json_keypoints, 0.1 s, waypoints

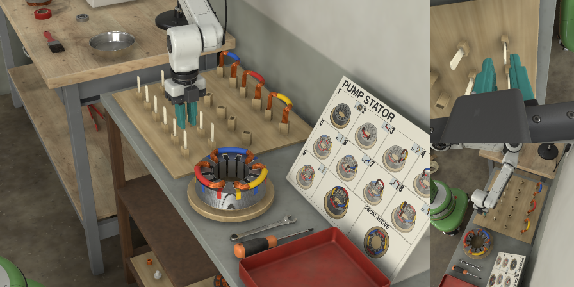R 580 -198 122, 0 0 -100, -100 5 0, 21. Base. Camera -131 -1470 1007, 44 71 -55, 84 -54 -1
{"arm": {"points": [579.4, -197.2, 242.3, 600.2, -198.8, 122.4, 559.3, -196.8, 122.3]}, "base": [0.0, 0.0, 0.000]}

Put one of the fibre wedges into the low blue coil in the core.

{"arm": {"points": [576.8, -190.9, 240.5, 597.2, -192.7, 120.5, 556.4, -188.5, 120.5]}, "base": [0.3, -0.2, 0.000]}
